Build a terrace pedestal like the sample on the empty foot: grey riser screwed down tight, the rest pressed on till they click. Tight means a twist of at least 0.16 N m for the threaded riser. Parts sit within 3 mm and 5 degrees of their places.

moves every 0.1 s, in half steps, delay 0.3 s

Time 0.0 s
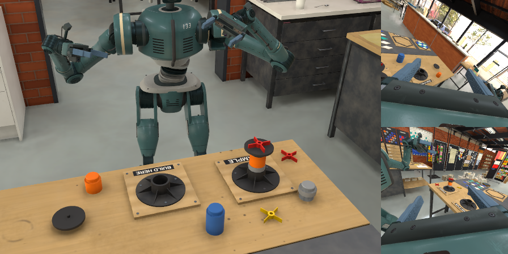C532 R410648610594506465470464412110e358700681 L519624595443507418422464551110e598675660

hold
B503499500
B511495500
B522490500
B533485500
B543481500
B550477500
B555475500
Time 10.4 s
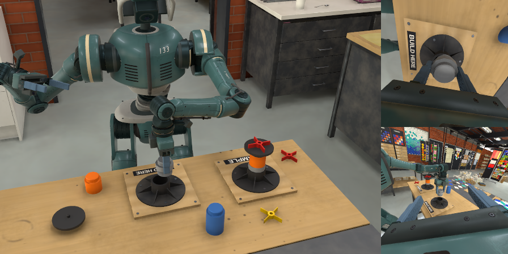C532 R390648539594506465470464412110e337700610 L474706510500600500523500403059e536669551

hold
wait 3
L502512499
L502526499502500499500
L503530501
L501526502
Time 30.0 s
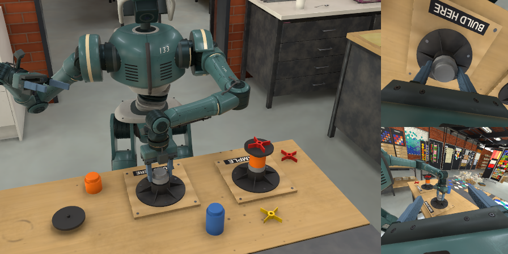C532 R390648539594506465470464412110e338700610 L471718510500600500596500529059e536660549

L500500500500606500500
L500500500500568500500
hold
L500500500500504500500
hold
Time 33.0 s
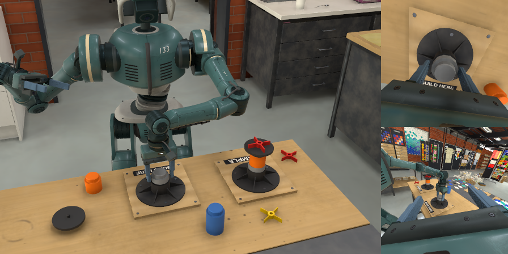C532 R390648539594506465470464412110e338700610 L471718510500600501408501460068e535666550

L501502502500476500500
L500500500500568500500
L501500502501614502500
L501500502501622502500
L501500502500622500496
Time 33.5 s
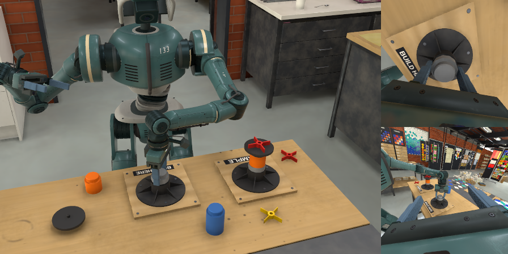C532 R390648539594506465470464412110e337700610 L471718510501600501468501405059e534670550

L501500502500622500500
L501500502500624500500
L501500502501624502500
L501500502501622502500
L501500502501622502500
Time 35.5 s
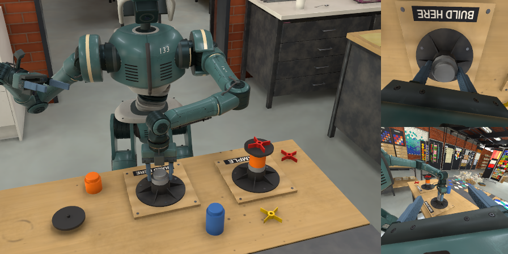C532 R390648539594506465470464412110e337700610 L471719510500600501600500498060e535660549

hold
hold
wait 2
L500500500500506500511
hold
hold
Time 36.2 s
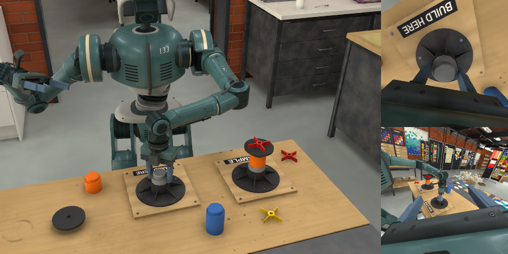C532 R390648539594506465470464412110e337700610 L471719510500600501594500467059e535659549

hold
hold
hold
L501470502500500500528
L505440503500496500500
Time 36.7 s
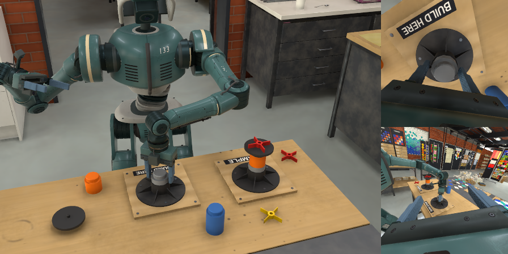C532 R390648539594506465470464412110e337700610 L471719510500600501593500464070e535659549

L524420509499478498500
L546418518499456496500
L570434527500430494500
L585460533500412494500
L589474533499400492500
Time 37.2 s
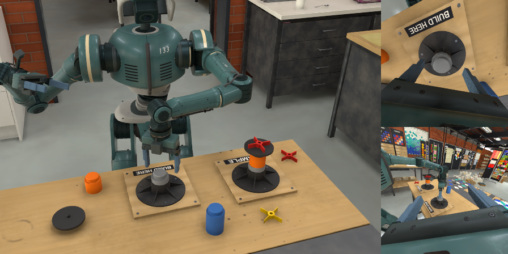C532 R390648539594506466470464412110e337700610 L475707512501600501597499475097e537654549

L585478535499398490500
L581480534497398491500
L580482532495400491500
L583480533494398489500
L583480533494398489500
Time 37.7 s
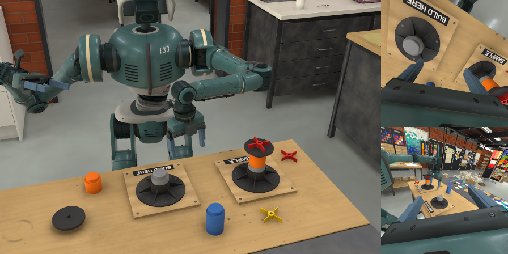C532 R390648539594506466470464412110e337700610 L496697520507600503583493555098e555648558

L583480533492398488500
L582480531492400488500e546480554
L582480531489398487500e543466559
L580480532489400487500e539472559
L579480535487400487500e537486561
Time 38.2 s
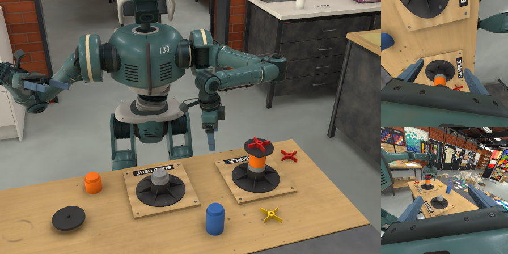C532 R390648539594506466470464412110e337700610 L518691529513599505504494600098e569645571

L583480533487400485500
L583480533486402484500
L580478532486400484500
L581480534484400482500
L583480533482402483500
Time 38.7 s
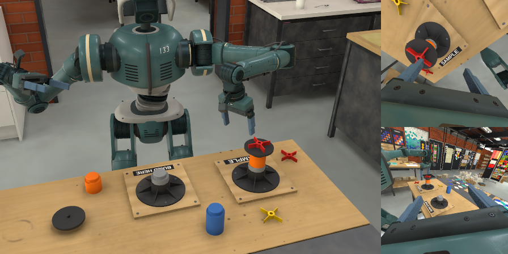C532 R390648539594506466470464412110e337700610 L540686538519598509423509563098e580640587

L581480534481402481500
L580480532481402481500e513500552
L580482532480402479500e512492553
L578486531480402479500e508488550
L566498528478404480500e506494542
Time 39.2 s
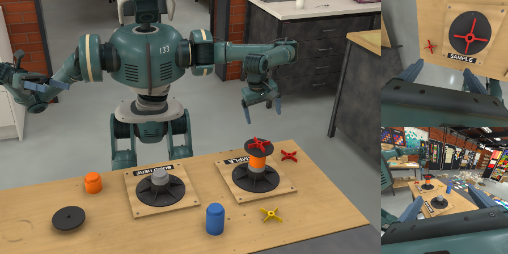C532 R390648539594506466470464412110e337700610 L562681548524596513407527475098e586642603

L557514525478404478500e505508532
L545530521477404476500e504514524
L535548516477404474500e504516518
L523568511475406475500e502514512
L515586508475408475500e502514506
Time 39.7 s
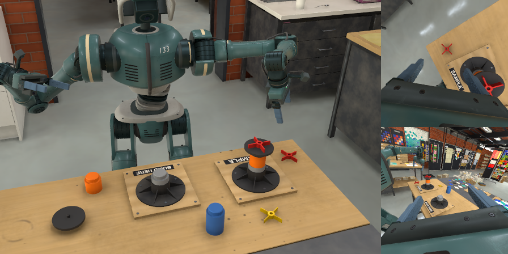C532 R390648539594506466470464412110e338700610 L580681555528594518470527408098e588641615

L510598505478422478500e502518499
L508606506482438483500e503524495
L506594504488462489500e500518494
L503570503494482496500
L502536499
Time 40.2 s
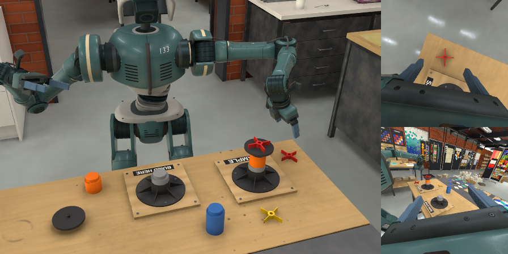C532 R390648539594506465470464412110e337700610 L585702558532592523549505413098e588645617

L501512502
hold
L500500500
hold
R502502499
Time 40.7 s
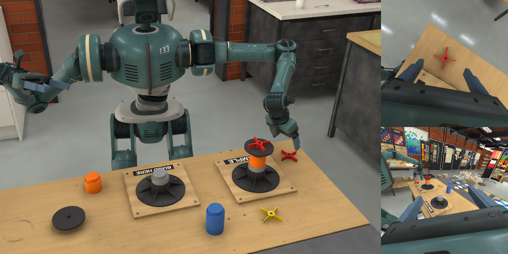C532 R390648539594506465470464412110e337700610 L586714559532592524560500420098e589648616

R505506496504500501500
R512514492511498502500e499500490
R519522487516498503500e502504482
R524530483521498506500e501504478
R530536483525498506500e501502477
R536544482530498509500e501500472
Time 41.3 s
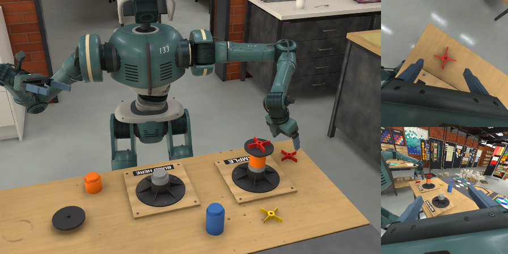C532 R392650538594509467471468410110e337699609 L586714558532592524560500420098e589648616

R540550480535500511500e502500468
R544556479539502514500e501498464
R546560480539502516500e502498461
R547564482540504518500e501496460
R547568484541508522500e502494457
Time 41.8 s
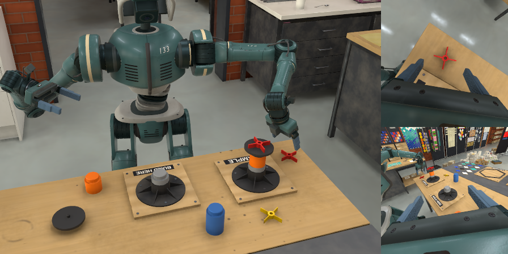C532 R401661533593525472474492404110e338700602 L586714558532592524559500420098e589648616

R544570485542512526500e502490455
R540572488541516528500e502488455
R537572490537520530500e502488457
R528570490534524531500e502484457
R522568490530528534500e501482458
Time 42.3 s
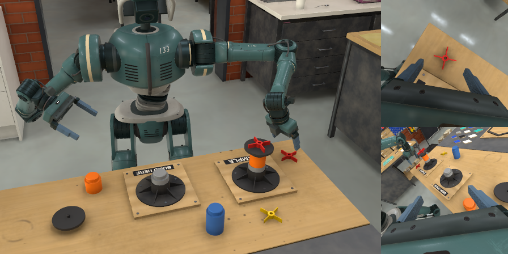C532 R413679528584552481465522409110e338699591 L586714558532592524559500420098e589648616

R515566493526530533500e502480461
R508564493522532533500e501480464
R502558493517534530500e499478466
R495552491512536530500e500478468
R490546491507534527500e502478470
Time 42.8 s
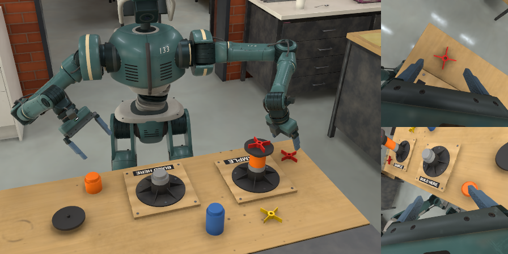C532 R420697526560578482437531429110e339695580 L586714558532592524559500420098e589648616

R486540490502534525500e500478475
R484534491499532522500e499480479
R482528491496530518500e498480482
R482524491495528516500e499482484
R482518491494526515500e499484485
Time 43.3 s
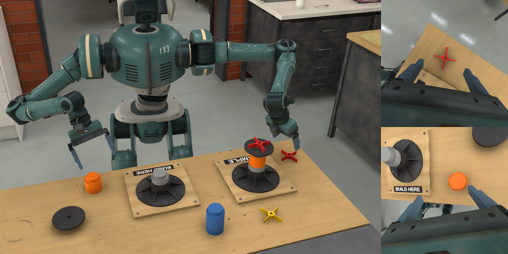C532 R418710523531591473412517456110e339689572 L586714558532592524559500420098e589648616

R483514493493522511500e501486489
R485510494494518508500e497488491
R490508495496514506500e499490492
R492504496495510504500e499492496
R496504499497506503500
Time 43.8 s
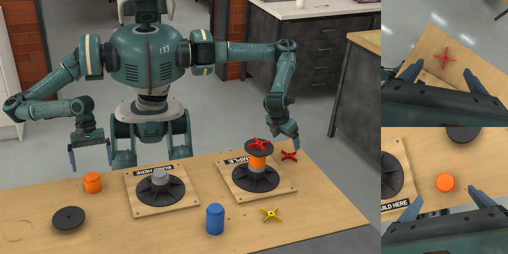C532 R413716521512592463403503478110e339684568 L586714558532592524559500420098e589648616

R497502499
hold
hold
hold
R506514487500500500468
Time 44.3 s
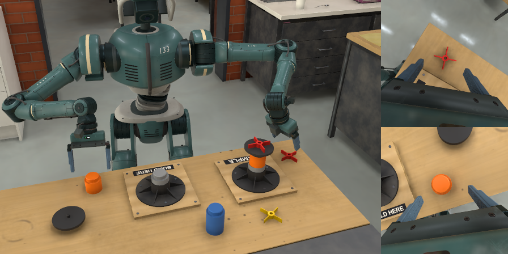C532 R412717520506592460401500484110e339683566 L586714558532592524559500420098e589648616

R512530473
R513548468
R508556472500500500469
R504548480
R500532487
R500516494
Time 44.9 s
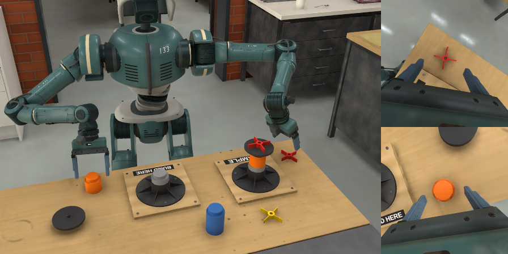C532 R414722515506592460401500484087e342686565 L586714558532592524559500420098e589648616

hold
R500502500
hold
R500500500500500500486
hold
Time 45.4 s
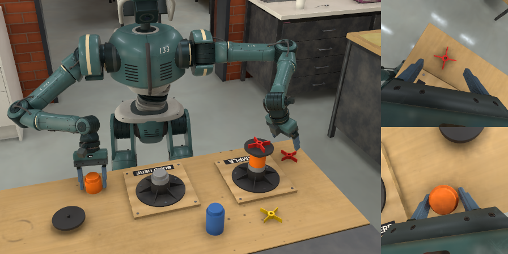C532 R414730512506592460401500484065e343689566 L586714558532592524559500420098e589648616

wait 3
R500500500500500500494
hold
hold
R502472499
R509444501500498500500
R537430502500488500500
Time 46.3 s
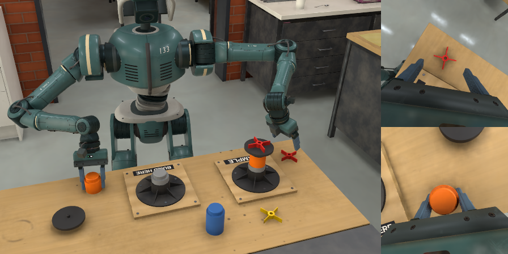C532 R414730512507592460401500484055e343689566 L586714558532592524559500420098e589648616

R568432507502478499500
R592440509502470499500
R601454510500468500500
R605460511500466500500
R605462511500466500500
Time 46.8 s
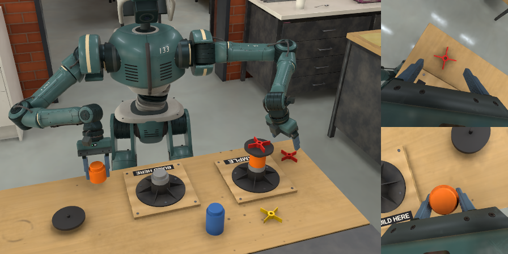C532 R422717513510592461403500476055e348688559 L586714558532592524559500420098e589648616

R608466512500466500500
R605472511499470498500
R582486504499480498500
R559498499499490498500
R531504498
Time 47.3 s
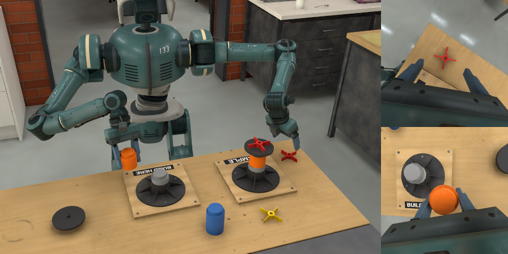C532 R449706516520592466415499447055e370688543 L586714558532592524559500420098e589648616

R515504499
hold
hold
hold
hold
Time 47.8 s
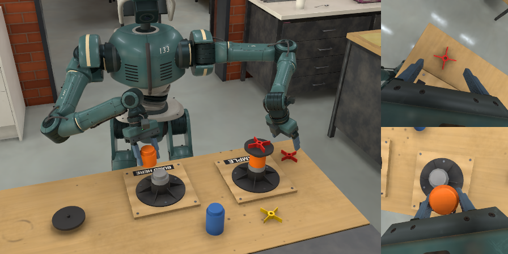C532 R463705517524592468420500440055e382688539 L586714558532592524559500420098e589648616

hold
R518498484
R536498469499498498490
R546500461
R542504463499500498500
R528510476
R509520490
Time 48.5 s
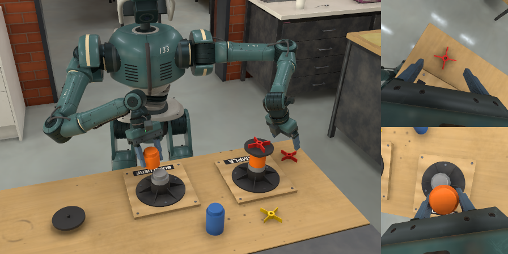C532 R467705514525591468421500439055e385687538 L586714558532592524559500420098e589648616

R500524500
R498522501
R500522500
R500522500
R500520500
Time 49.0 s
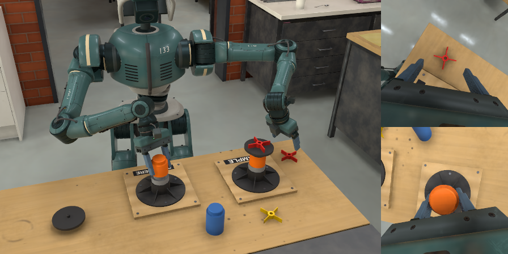C532 R473708508525591468421501439055e390687537 L586714558532592524559500420098e589648616

R501526502
R501534502
R501540502
R501542502
hold
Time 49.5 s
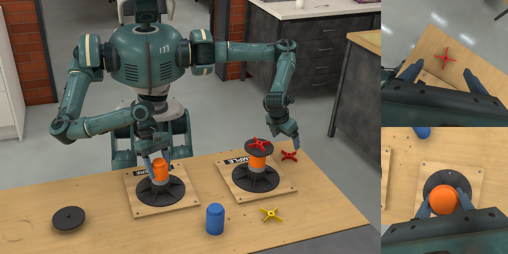C532 R473711508525591467421500439055e389688538 L586714559532592524559500420098e589648616

hold
R500526500503500501500
R500512500
R500502500
R500496500500500500500
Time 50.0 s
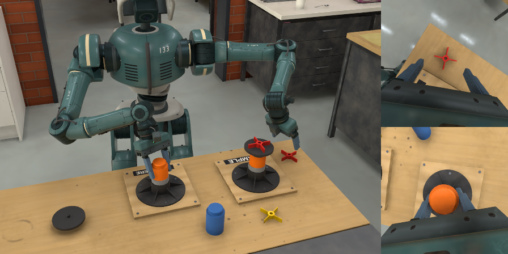C532 R473711508526590466421500439055e389689538 L586714559532592524559500420098e589648616

hold
R500494500
hold
hold
R500500500
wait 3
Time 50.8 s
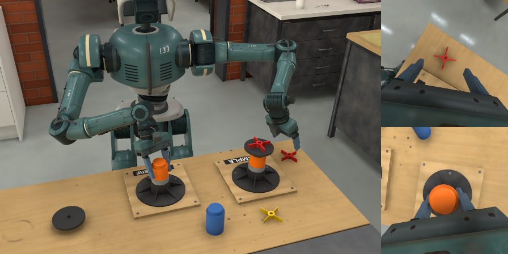C532 R473711508526590466421500439055e389688538 L586714558532592524559500420098e589648616

R500500500500500500511
hold
hold
hold
hold
hold
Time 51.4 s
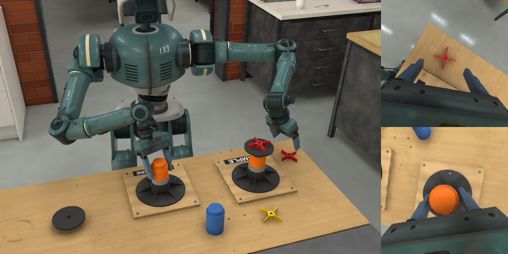C532 R473711508526590466421500439066e389688538 L586714558532592524559500420098e589648616

R494470506500500500540
R489438512500500500540
R482414516500502500540
R474408517500504500535e489436474
R451416504500514500500e456414475
R426442487500526500500e432416487
R410482471500530500500e422454507
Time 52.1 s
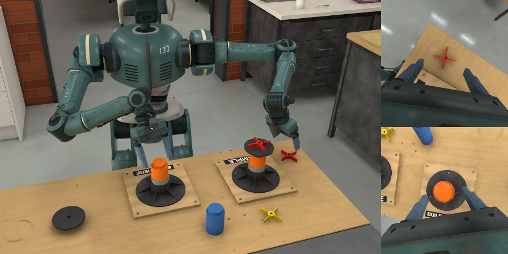C532 R470698511526590466420500440088e389684536 L586714558532592524559500420098e589648616

R407520462502526499500
R407540455503524501500
R408546453501522502500
R409546455498522501500
R406546453498522501500
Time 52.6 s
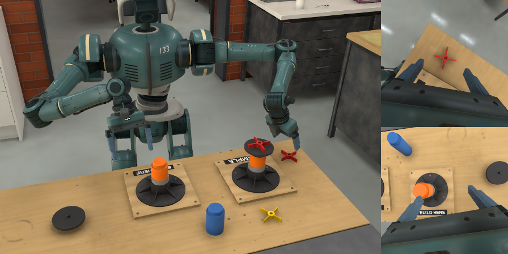C532 R449691505519590461409501458110e372670535 L586714558532592524559500420098e589648616

R407546455500522500500
R411546456501522502500
R409546455499522503500
R411546454498522501500
R413552455500520500500
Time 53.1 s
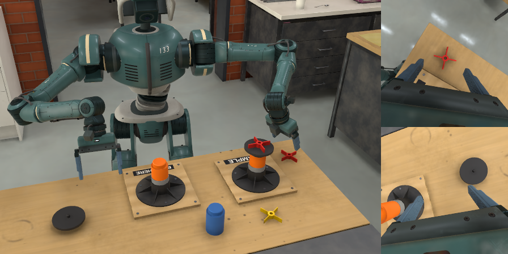C532 R425703493510590459402501478110e355673545 L586714558532592524559500420098e589648616

R427554457500516500500
R450552464498510501500
R478542473498504501500
R493528485
R500514494
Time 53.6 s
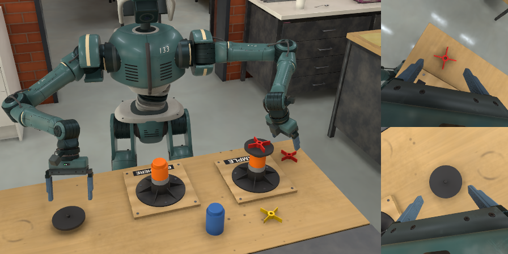C532 R404717480503590457400501495110e346675553 L586714558532592524559500420098e589648616

hold
hold
hold
R506504487
R513510477
R511522475
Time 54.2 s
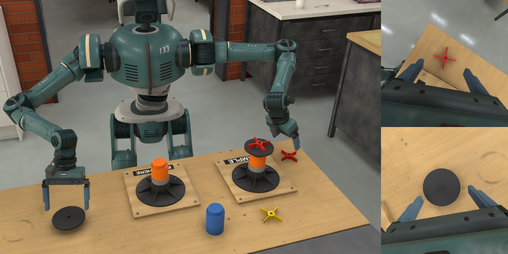C532 R402722477502590457400500496110e347677553 L586714558532592524559500420098e589648616

R504530482
R500530487
R501522489
R500512494
hold
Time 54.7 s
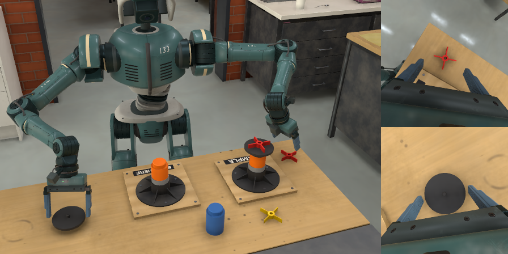C532 R404726472502590457400500496110e351679551 L586714558532592524559500420098e589648616

hold
hold
R500500500500500500486
hold
hold
hold
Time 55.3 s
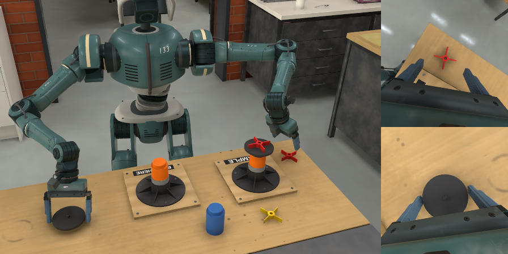C532 R404729471502590457400500496110e352680550 L586714558532592524559500420098e589648616

R500500500500500500495
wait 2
R503474501
R508446504
R527426518500488500500
R548426537503476501500
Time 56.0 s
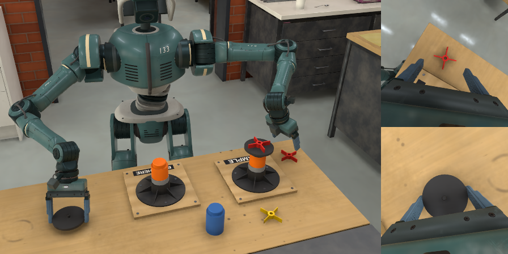C532 R404729471502590457400500496098e352680550 L586714558532592524559500420098e589648616

R566434552503466501500
R577448559504460499500
R581452564504456499500
R582452563502454499500e511484484
R582452563499454498500e517486482
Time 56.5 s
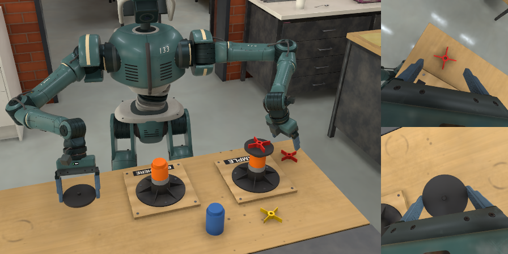C532 R415711480509590458403499477098e351675549 L586714558532592524560500420098e589648616

R583454565501456497500e524486477
R581454566501456497500
R581454564501456497500
R580458562499460498500
R580464562499464498500
